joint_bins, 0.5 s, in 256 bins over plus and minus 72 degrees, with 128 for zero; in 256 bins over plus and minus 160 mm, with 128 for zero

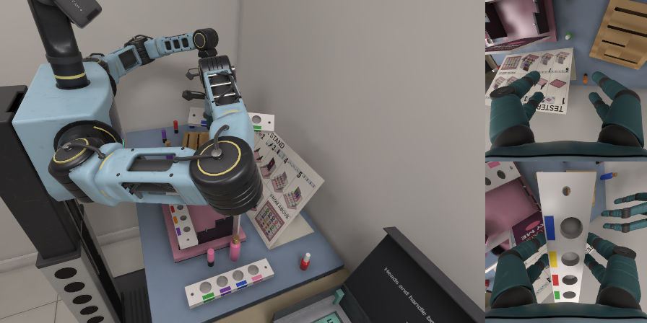R joints 108 44 -85 123 102 -65 17, 403 0 375, 22 51 -83, 34 76 56, 49, tips 19 -32 130, 19 34 131, -19 33 131, -19 -32 131. L joints 89 60 -71 110 100 -93 -44, 461 202 325, 11 -23 -97, 11 97 -22, 74, tips 18 45 131, 19 -45 131, -19 -45 131, -19 46 131. Torso joints 812. Base. Camera 169 -678 767, 34 71 -61, 92 -38 7

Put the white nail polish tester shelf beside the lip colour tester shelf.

143 108 124 129 138 105 192 79 128 128 128 128 128 128 128 128 128 128 128 128 129 127 125 133 119 122 132 169 128 128 128 128 128 128 128 128 128 128 128 128 128 128 128 128
